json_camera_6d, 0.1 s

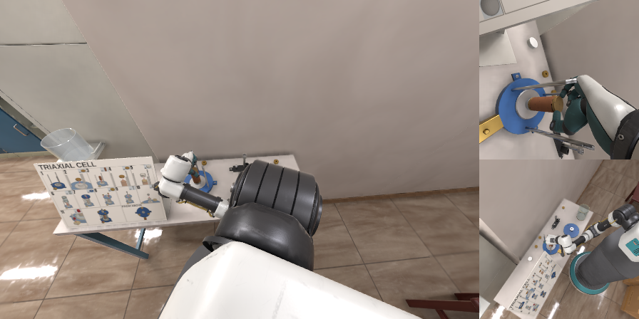R -206 50 736, 34 40 85, -58 -63 53, 18, tips 16 23 107, 18 69 108, 6 44 65, -10 42 57, -22 42 52. Base. Head -69 50. Camera 714, 1 -64 -77
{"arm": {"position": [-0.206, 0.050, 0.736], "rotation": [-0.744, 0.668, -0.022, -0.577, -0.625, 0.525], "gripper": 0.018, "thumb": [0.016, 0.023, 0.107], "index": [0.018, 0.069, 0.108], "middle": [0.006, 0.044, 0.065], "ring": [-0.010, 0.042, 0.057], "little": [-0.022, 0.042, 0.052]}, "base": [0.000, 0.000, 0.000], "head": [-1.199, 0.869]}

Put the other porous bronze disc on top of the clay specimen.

{"arm": {"position": [-0.206, 0.050, 0.736], "rotation": [-0.743, 0.669, -0.022, -0.577, -0.625, 0.526], "gripper": 0.015, "thumb": [0.017, 0.024, 0.107], "index": [0.018, 0.067, 0.107], "middle": [0.006, 0.044, 0.065], "ring": [-0.010, 0.042, 0.057], "little": [-0.022, 0.042, 0.052]}, "base": [0.000, 0.000, 0.000], "head": [-1.197, 0.868]}
